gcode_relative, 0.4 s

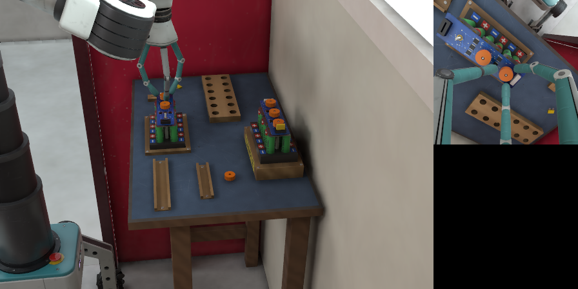R 435 17 99, 0 0 -100, -12 99 0, 32, tips 0 -22 199, 19 11 200, -19 11 199. Camera 410 -1320 804, 10 83 -55, 99 -12 -1

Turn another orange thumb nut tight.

G91 G1 X-0.1 Y0.0 Z-0.5 A0.0 B0.0 C0.0 S19.7
M100 (thumb) 0.0 5.3 0.0
M100 (index) -3.9 -1.9 0.0
M100 (middle) 6.7 -4.3 -0.2
